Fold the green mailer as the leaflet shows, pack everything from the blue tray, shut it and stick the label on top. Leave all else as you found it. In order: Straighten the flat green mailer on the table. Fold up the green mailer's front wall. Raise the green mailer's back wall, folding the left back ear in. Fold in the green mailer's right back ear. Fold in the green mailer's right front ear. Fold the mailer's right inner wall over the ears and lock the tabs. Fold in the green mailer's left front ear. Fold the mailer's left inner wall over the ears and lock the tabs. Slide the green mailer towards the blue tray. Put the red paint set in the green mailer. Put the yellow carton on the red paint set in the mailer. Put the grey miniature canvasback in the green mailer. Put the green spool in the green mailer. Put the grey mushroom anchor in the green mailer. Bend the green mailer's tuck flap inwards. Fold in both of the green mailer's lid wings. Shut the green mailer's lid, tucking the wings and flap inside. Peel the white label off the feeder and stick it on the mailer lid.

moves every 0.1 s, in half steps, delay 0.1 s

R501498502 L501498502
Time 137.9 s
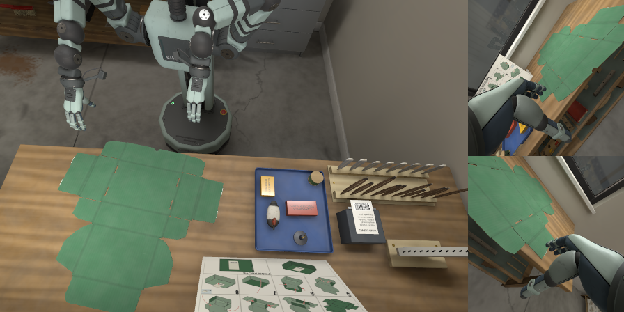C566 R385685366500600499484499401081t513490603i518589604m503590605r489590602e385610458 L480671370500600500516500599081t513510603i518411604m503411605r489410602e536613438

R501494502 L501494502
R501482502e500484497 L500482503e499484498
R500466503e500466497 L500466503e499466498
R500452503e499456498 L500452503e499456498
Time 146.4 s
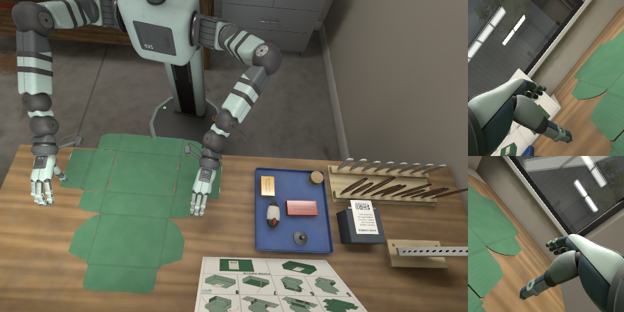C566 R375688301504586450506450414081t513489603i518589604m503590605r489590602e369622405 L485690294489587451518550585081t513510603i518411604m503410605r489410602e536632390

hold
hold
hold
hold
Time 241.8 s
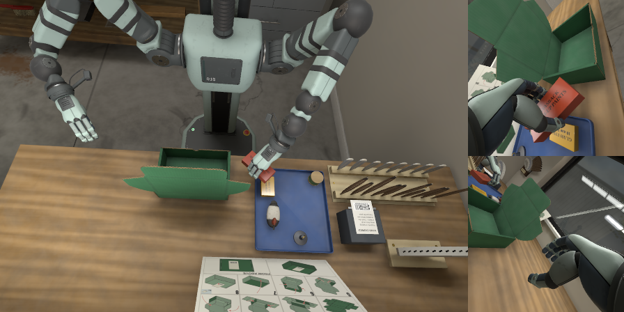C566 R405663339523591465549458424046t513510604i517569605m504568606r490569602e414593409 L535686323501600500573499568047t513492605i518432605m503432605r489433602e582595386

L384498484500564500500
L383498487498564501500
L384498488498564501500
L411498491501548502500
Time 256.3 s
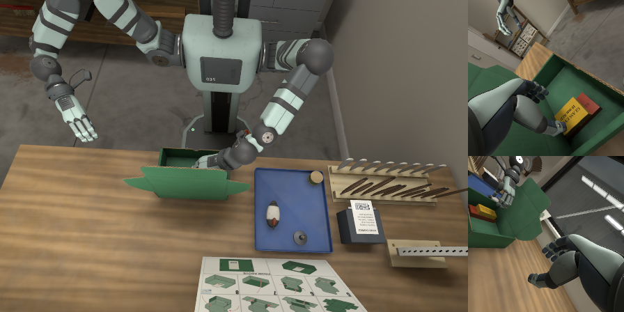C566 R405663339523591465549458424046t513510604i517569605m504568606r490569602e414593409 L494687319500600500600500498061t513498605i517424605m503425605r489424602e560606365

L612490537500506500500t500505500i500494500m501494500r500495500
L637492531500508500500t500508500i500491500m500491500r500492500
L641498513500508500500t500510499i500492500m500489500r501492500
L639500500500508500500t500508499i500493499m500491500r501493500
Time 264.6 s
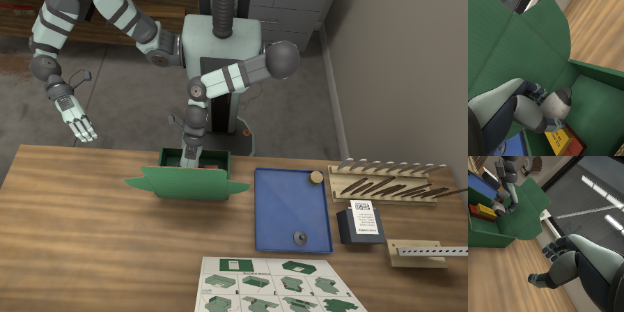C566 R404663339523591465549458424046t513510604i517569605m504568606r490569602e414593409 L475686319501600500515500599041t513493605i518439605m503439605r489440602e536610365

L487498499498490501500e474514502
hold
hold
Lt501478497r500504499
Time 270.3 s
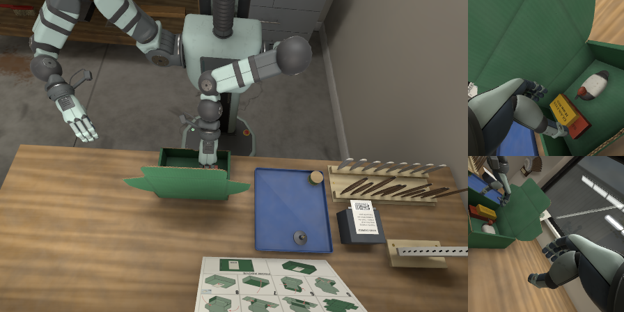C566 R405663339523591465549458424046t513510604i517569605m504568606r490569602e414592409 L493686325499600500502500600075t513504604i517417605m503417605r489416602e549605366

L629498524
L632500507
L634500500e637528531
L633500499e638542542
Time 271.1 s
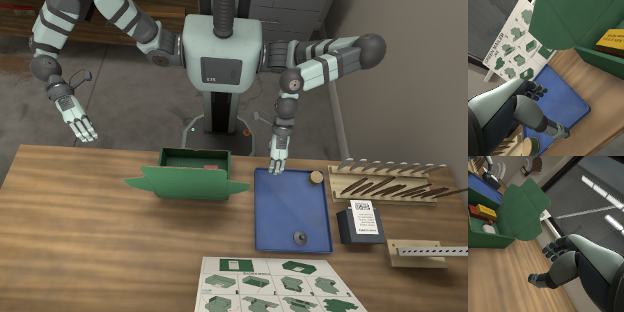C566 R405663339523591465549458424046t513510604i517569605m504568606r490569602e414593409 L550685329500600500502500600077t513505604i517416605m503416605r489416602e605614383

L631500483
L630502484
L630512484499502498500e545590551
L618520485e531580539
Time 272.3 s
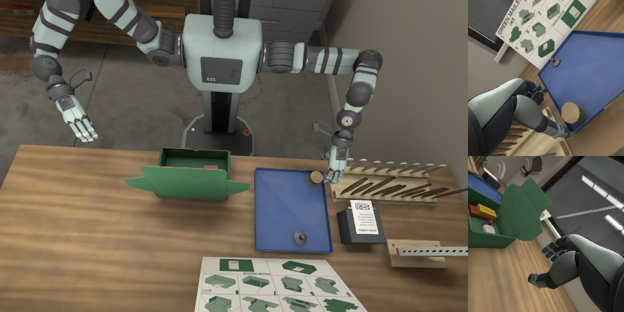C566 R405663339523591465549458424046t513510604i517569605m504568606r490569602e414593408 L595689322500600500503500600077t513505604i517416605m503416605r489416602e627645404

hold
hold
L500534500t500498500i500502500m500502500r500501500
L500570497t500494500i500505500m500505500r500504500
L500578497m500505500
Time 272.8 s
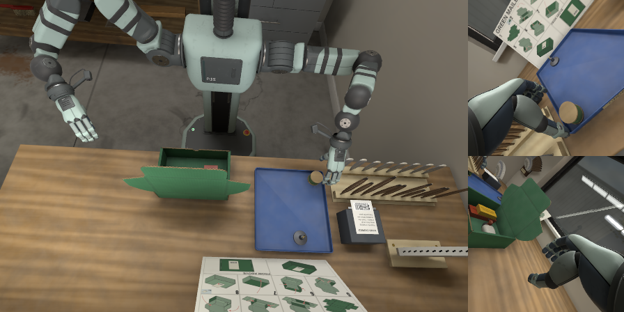C566 R405663339523591465549458424046t513510604i517569605m504568606r490569602e414593408 L594691322500600500503500600076t513505604i517417605m503416605r489416602e627645404

L500564500500500500500t500495500i500504500m500505500r500504500
L500546503t500495500i500504500m500505500r500504500
L500528503t500495500i500505500m500505500r500504500
L500514503t500495500m500505500r500504500
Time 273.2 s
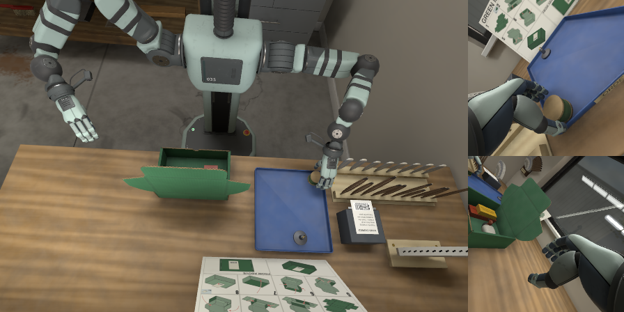C566 R405663339523591465549458424046t513510604i517569605m504568606r490569602e414593408 L595706322500600500503500600062t513497604i517423605m503423605r489421602e628650405

Lt500495500i500504500m500505500r500504500
L498498501t500495500i500505500m500505500r500505500
Lt500495500m500505500r500505500
Lt500496500i500505500m500505500r500505500
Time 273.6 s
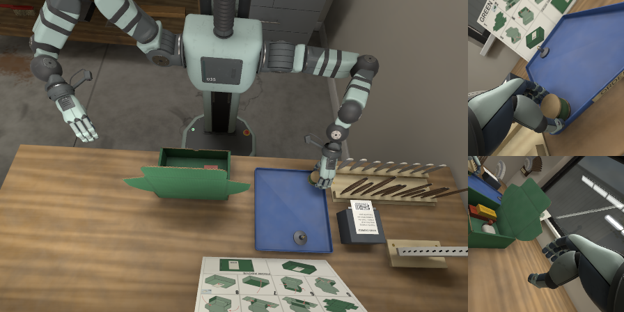C566 R405663339523591465549458424046t513510604i517569605m504568606r490569602e414593409 L595708322500600500503500600050t513492604i517429605m503429605r489427602e628651405

Lt500496500i500505500m500505500r500505500
Lt500496500i500505500m500505500r500505500
Lt500501500i500505500m500505500r500505500
Lt500497500i500502500m500501500r500506500
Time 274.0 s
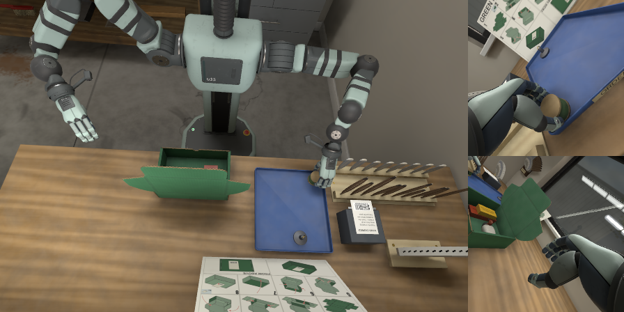C566 R405663339523591465549458424046t513510604i517569605m504568606r490569602e414593408 L595708322500600500503500600043t513489605i517434605m503434605r489433602e628651405

Lt500488498i500505499m500502499r500505500
Lt501479497i500508499m500503499
Lt501479496i500510498m500505498
Lt501480496i500512498m500508498r500502500
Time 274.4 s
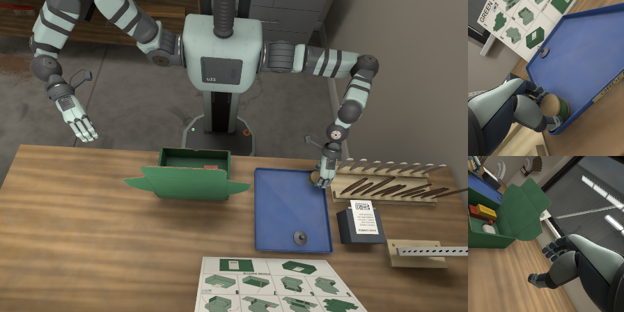C566 R405663339523591465549458424046t513510604i517569605m504568606r490569602e414593409 L595708322500600500503500600039t513486604i518434605m503434605r489438602e628651405

Li500513498r500503500
hold
L497498502t502481496i499513498
hold
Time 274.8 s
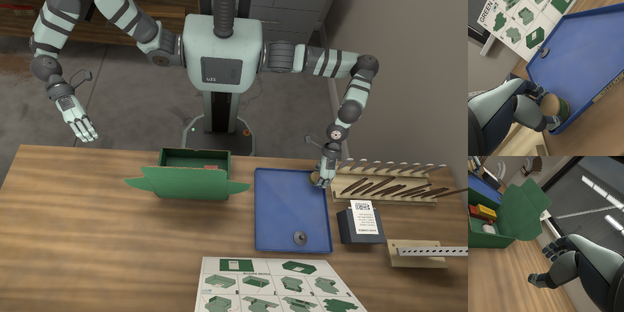C566 R405663339523591465549458424046t513510604i517569605m504568606r490569602e414593409 L594708322500600500503500600039t513486604i518435605m503435605r489441602e628651405

hold
hold
L500466503
L500432503
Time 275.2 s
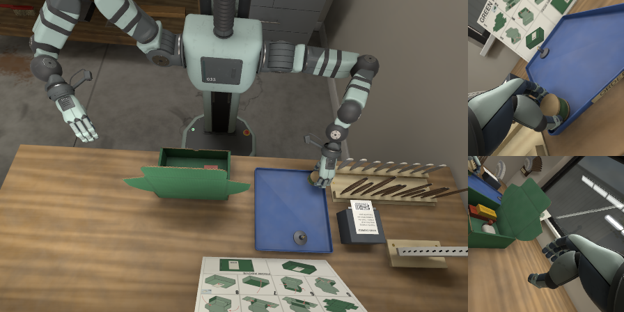C566 R405663339523591465549458424046t513510604i517569605m504568606r490569602e414593409 L594708322500600500503500600039t513486604i518435605m503435605r489441602e628650405

L500406503
L492400503500502500500
L456422505500514500500
L417454509502528499500
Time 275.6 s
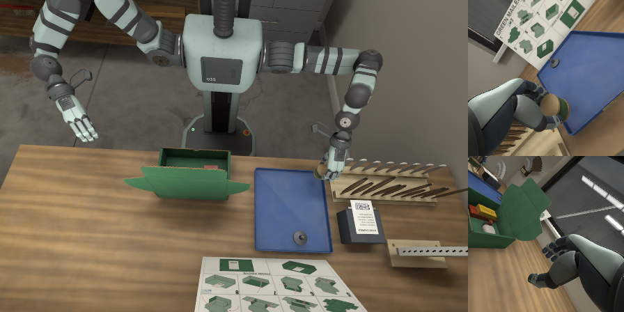C566 R405663339523591465549458424046t513510604i517569605m504568606r490569602e414593409 L593688322500600499505501600039t513486604i518435605m503435605r489441602e627644404

R498500501 L385478513502540499500
L369490515500546500500
L365496515500546500500
L365496515500548500500
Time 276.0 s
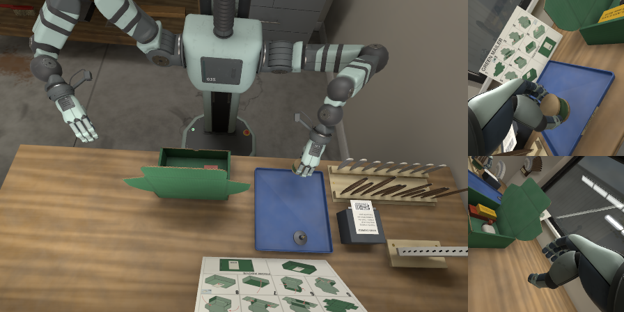C566 R405663339523591465549458424046t513510604i517569605m504568606r490569602e414593408 L571683324501600500530500595039t513486604i518435605m503435605r489441602e623633397

L362496515500548503500e449456438
L362496515500548503500e444462434
L362498515500548503500e435464431
L362496515500548503500e425466431
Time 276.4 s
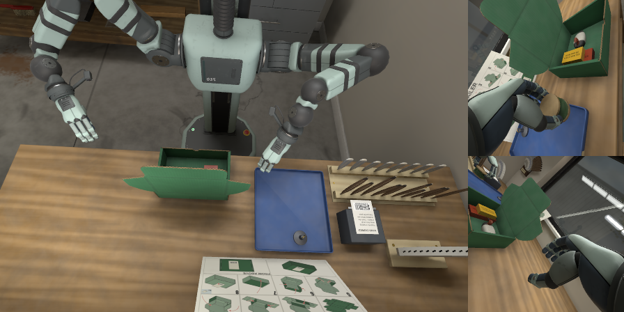C566 R405663339523591465549458424046t513510604i517569605m504568606r490569602e414593408 L542683327501600500561499579039t513486604i518435605m503435605r489441602e612623385

L363496514498548501500e416472430
L363496514500548500500e409480430
L363496514501548502500
L363496514500548503500
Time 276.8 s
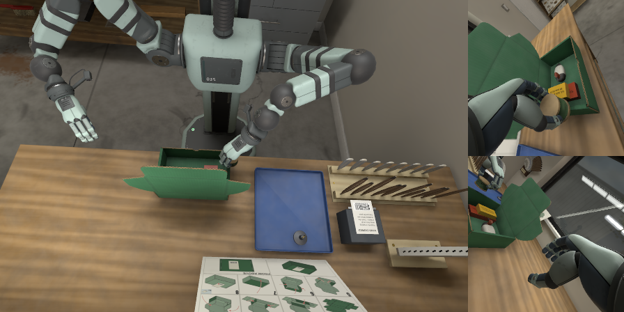C566 R405663339523591465549458424046t513510604i517569605m504568606r490569602e414593408 L508682330501600501588499548039t513486604i518435605m503435605r489441602e594616370

L363496514500548503500
L365494515498546501500
L366494514498546501500
L375496515500544503500e382518475
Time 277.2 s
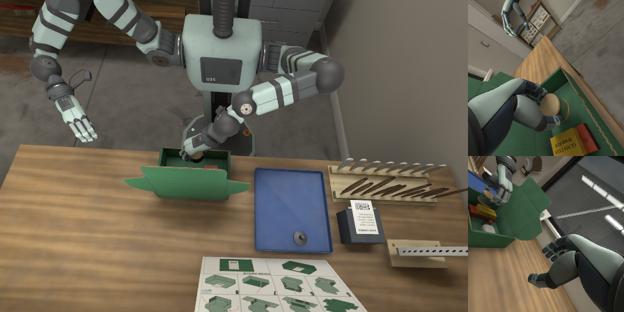C566 R405663339523591465549458424046t513510604i517569605m504568606r490569602e414593409 L482682332501600500598499519039t513486604i518435605m503435605r489441602e569614359

L424498511500528503500e427518485
L476498505
hold
hold
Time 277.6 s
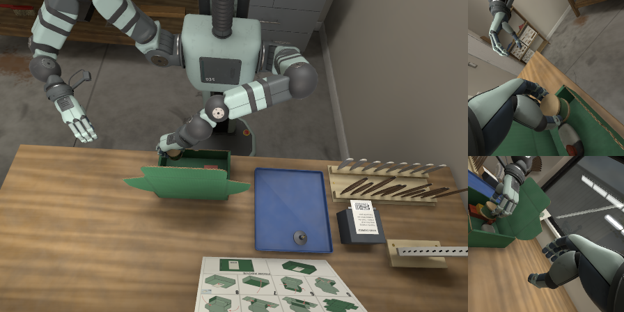C566 R404663339523591465549458424046t513510604i517569605m504568606r490569602e414592409 L464682334500600500600500497039t513486604i518435605m503435605r489441602e553616356

hold
hold
R498500501
R500500503
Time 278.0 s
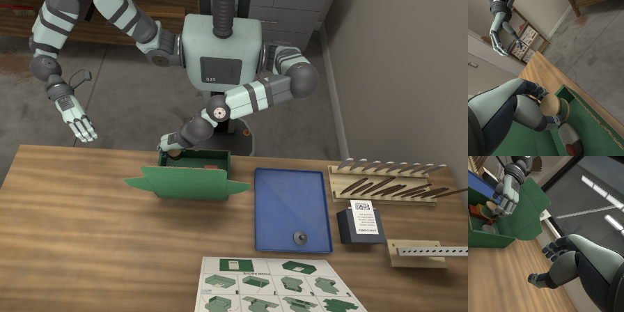C566 R405663339523591465549458424046t513510604i517569605m504568606r490569602e414593409 L464682334500600500600500498039t513486604i518435605m503435605r489441602e553616356

hold
hold
hold
hold
L501538502t500481496m501508499
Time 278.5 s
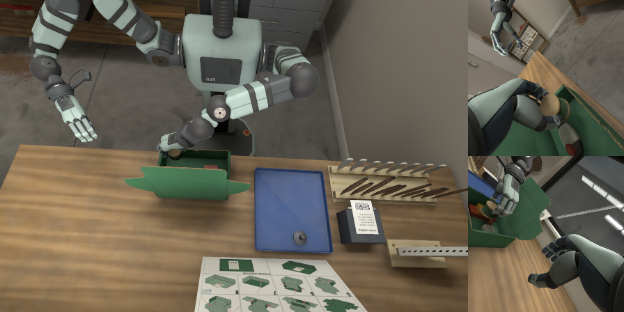C566 R404663339523591465549458424046t513510604i517569605m504568606r490569602e413593409 L464682334500600500600500498039t513486604i518435605m503435605r489441602e553616356

L501576502
L501592502
R503498500 L501586502500500500500
L502572503
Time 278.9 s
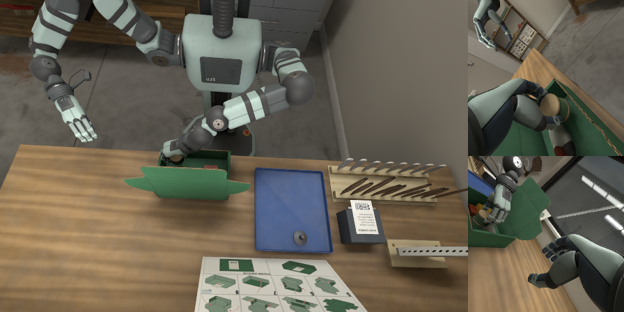C566 R404663339523591465549458424046t513510604i517569605m504568606r490569602e413593408 L464695334500600500600500498039t512486604i518435605m503435606r489441602e552622353

L502552503
L502526503e496524491
L501506502
L503498500
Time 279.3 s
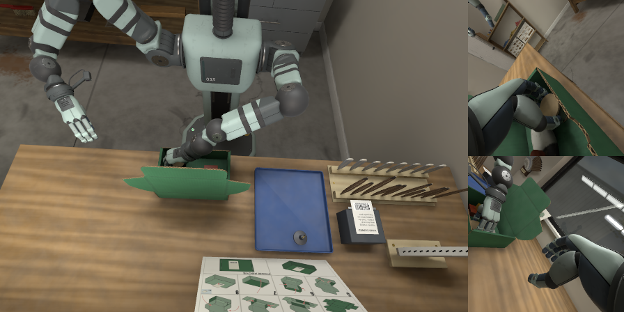C566 R404663339523591465549458424046t513510604i517569605m504568606r490569602e414593409 L464707335500600500600500498039t512486604i518435605m503435606r489441602e551629350

hold
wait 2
R504498502 L504498502
R505498504
Lt502481496m501508498
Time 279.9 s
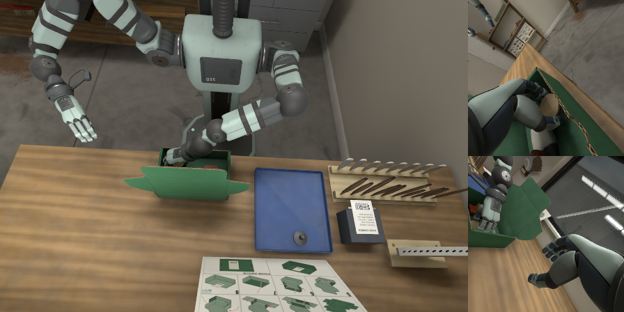C566 R404663339523591465549458424046t513510604i517569605m504568606r490569602e414593409 L464707334500600500600500498039t512486604i518435605m503435606r489441602e551629350

hold
hold
Lt501490499i499507499m500504499
Lt499500500i499500500m499500500
Lt499500500i500499500m500499500r500499500
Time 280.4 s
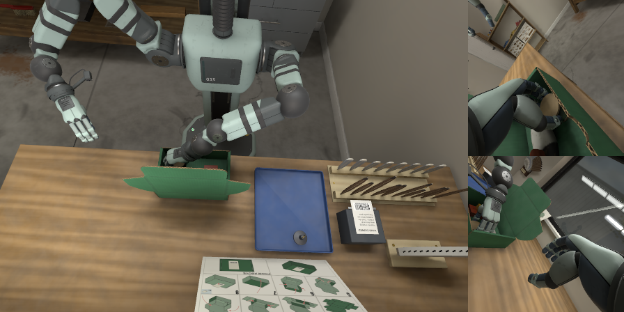C566 R405663339523591465549458424046t513510604i517569605m504568606r490569602e414593409 L464707334500600500600500498039t513486604i518435605m504435606r489441602e551629350

Lt499500500m500499500
Lt500500499i500499500m500499500r500498500
Lt500501500i500499500m500499500r500498500
Lt500505500i500495500m500495500r500494500
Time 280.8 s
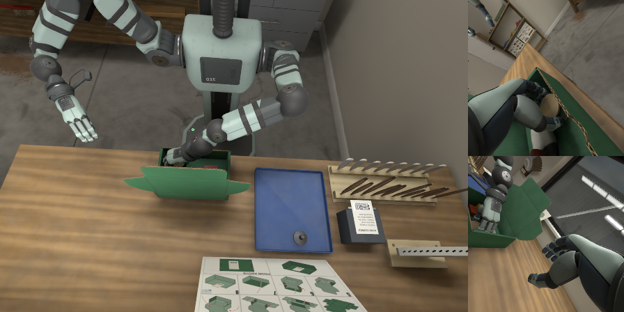C566 R405663339523591465549458424046t513510604i517569605m504568606r490569602e414593409 L464707334500600500600500498043t512488604i518433605m503433606r489440602e551629350

Lt500509500i500492500m500492500r500488500
Lr500487500
Lt500504500
Li500499500
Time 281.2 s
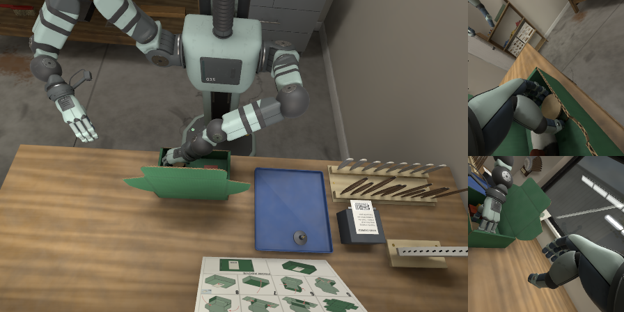C566 R405663339523591465549458424046t513510604i517569605m504568606r490569602e414593409 L464707334500600500600500498057t512495604i518426605m503427606r489429603e551629350

hold
L501492502m500498499
L501480502
L501462502
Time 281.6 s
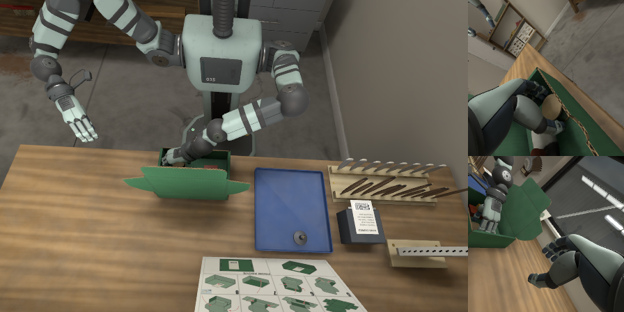C566 R405663339523591465549458424046t513510604i517569605m504568606r490569602e414593409 L464706334500600500600500498059t512497604i518425605m503425605r489425603e551629350

L502442503
L502426503m500501500
L502418503
L503434500
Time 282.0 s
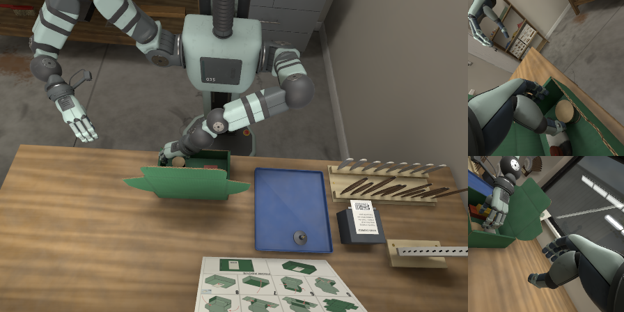C566 R405663339523591465549458424046t513510604i517569605m504568606r490569602e414593409 L464693334500600500600500498059t512496604i518425605m503424605r489425603e552623353

L501468502
R503498500 L501492502
hold
hold
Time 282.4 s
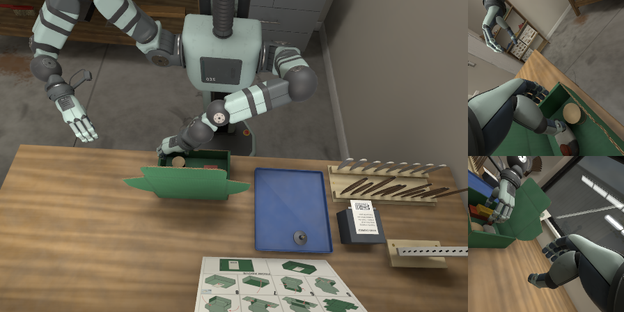C566 R405663339523591465549458424046t513510604i517569605m504568606r490569602e414593409 L464687334500600500600500498059t512496604i518425605m503425605r489425603e553618355

L562498494500476500500t501497500i500503500m500503500r500503500
L624496486500452500500t501496500i500501500m500501500e615490515
L650494484498442501500t501489500i500505500m500503500e632492527
L648496485500442500500t500499500i500502500m500501500e621496540
